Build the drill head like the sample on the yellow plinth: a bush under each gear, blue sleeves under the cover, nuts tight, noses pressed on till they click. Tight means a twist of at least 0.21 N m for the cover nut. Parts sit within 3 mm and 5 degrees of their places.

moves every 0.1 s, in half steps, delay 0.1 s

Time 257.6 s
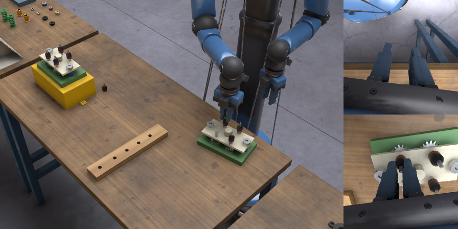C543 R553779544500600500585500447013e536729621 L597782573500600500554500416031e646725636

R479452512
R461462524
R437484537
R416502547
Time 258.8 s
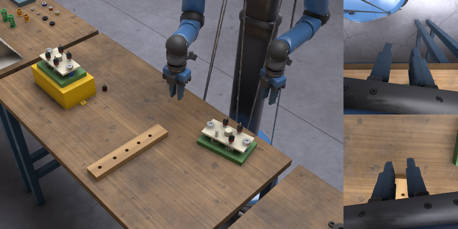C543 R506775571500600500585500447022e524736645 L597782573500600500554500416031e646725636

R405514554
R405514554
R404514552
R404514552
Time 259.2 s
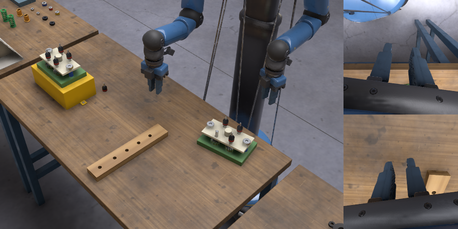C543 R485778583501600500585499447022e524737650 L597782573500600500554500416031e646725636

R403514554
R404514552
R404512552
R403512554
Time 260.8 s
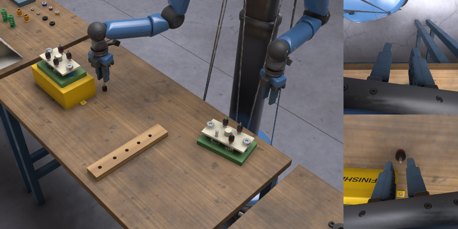C543 R432789613500600500585500447022e504734646 L597782573500600500554500416031e646725636

R498534500
R500534500
R500528500
R502516500
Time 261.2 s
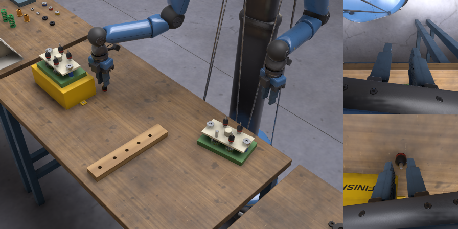C543 R432795613500600500585500447022e504734646 L597782573500600500554500416031e646725636

hold
R500500500
R500500500500500500478
hold
hold
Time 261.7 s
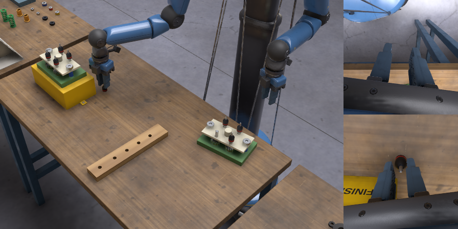C543 R432797613500600500585500447022e504734646 L597782573500600500554500416031e646725636

hold
hold
hold
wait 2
R504480496
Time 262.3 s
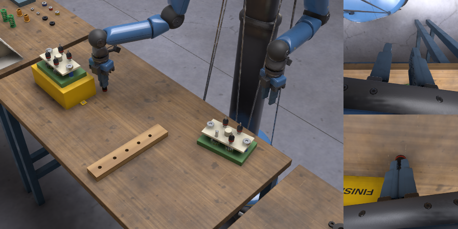C543 R432797613500600500585500447004e504734646 L597782573500600500554500416031e646725636

R513462491
R533460477
R553466462
R570474449
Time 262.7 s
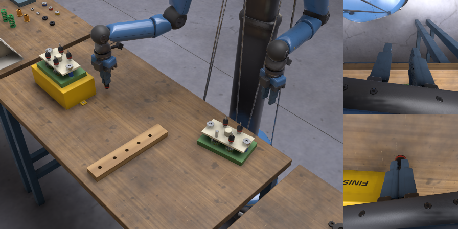C543 R437790609500600500584500447004e507734647 L597782573500600500554500416031e646725636

R581482441
R585486439
R585486439
R585486437
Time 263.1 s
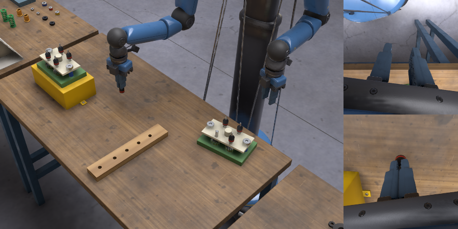C543 R455786597499600501585501447004e515736647 L597782573500600500554500416031e646725636

R585486437
R583484439
R585486439
R585486437
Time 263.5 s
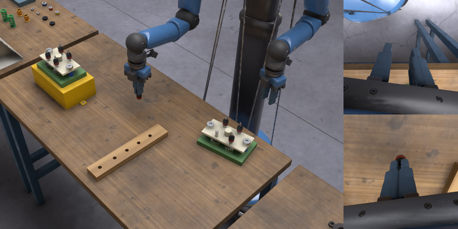C543 R473782583499600500584501447004e519736647 L597782573500600500554500416031e646725636

R585484437
R585484437
R583486437
R583486437
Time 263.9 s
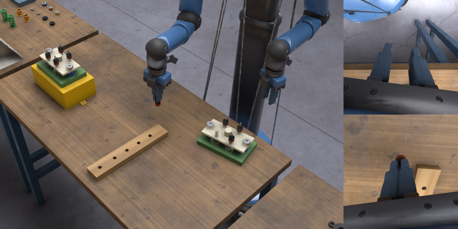C543 R492779569499600500585501447004e521736643 L597782573500600500554500416031e646725636

R586484435
R585484437
R585484437
R585484437
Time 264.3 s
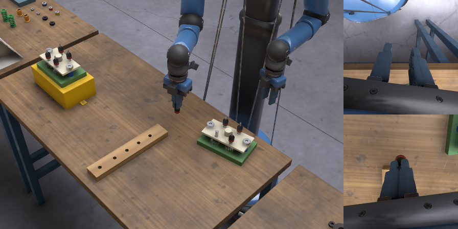C543 R511776555499600500584501446004e523734634 L597782573500600500554500416031e646725636

R585484437
R585484437
R583486439
R579488442
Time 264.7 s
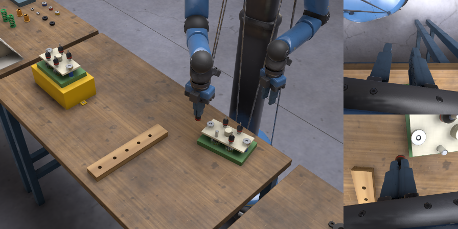C543 R530773542499600500584501447004e527730621 L597782573500600500554500416031e646725636

R570492449
R550504463
R531512477
R513508489
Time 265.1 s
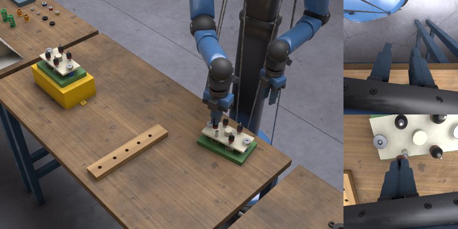C543 R544773532499600500584501446004e533724611 L598782573500600500554500416031e646725636

R502502498
hold
hold
R500506500500500498500
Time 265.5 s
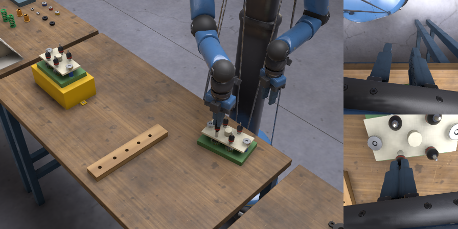C543 R544773531500600500585500447004e534724610 L597782573500600500554500416031e646725636

R500512500
R500514502
R498512502
hold
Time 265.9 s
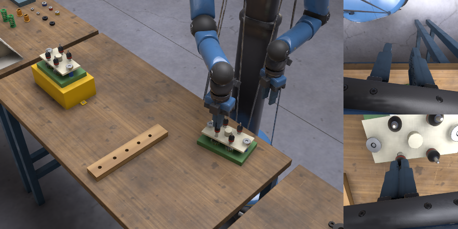C543 R545776531501600500585500447004e534724610 L597782573500600500554500416031e646725636

R500502500
hold
hold
R500508500
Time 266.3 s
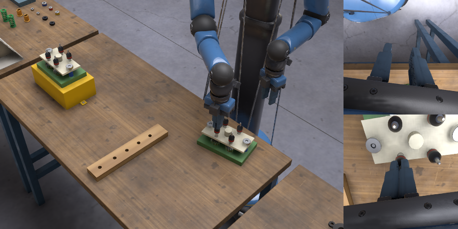C543 R544777531501600500585500447004e534724610 L597782573500600500554500416031e646725636

R500518500
R500524502
R500522500
R500526502
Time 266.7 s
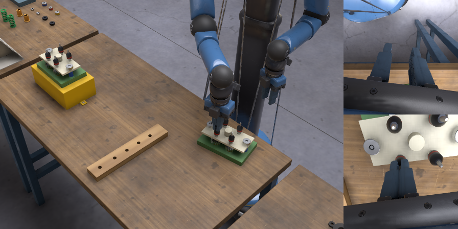C543 R544779531501600500584499447004e534724610 L597782573500600500554500416031e646725636

R500532502
R500532502
R500530502
R500518502
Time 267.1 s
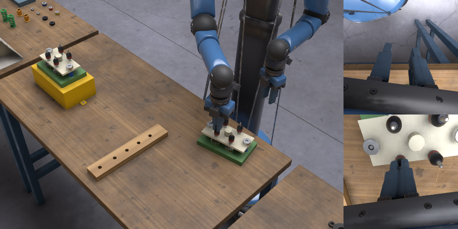C543 R545779531500600499584499446004e534723609 L598782573500600500554500416031e646725636

R500504502
R500502502
hold
hold
